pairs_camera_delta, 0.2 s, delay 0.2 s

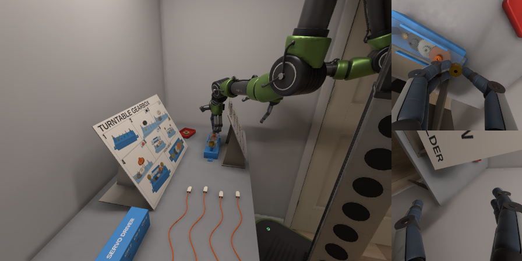R 308 -110 955, -64 52 56, -62 -78 1, 126, tips 0 -75 146, 12 74 147, -12 74 147. L 99 -7 928, -1 92 39, -21 -39 90, 18, tips 0 18 146, 12 -18 147, -12 -17 147. Base. Camera 443, 1 -92 -39

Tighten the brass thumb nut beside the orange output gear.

R: position x=+0 y=+0 z=+0 thumb thumb_x=+0 thumb_y=+0 thumb_z=+0 | L: position x=+0 y=+0 z=+1 rotation rx=-0.1 ry=+3.7 rz=+1.5 grip=-18 thumb thumb_x=+0 thumb_y=-13 thumb_z=-6 index index_x=+0 index_y=+10 index_z=-4 middle middle_x=+0 middle_y=+10 middle_z=-4 | base forward=+0 left=+0 turn_left=+0.0
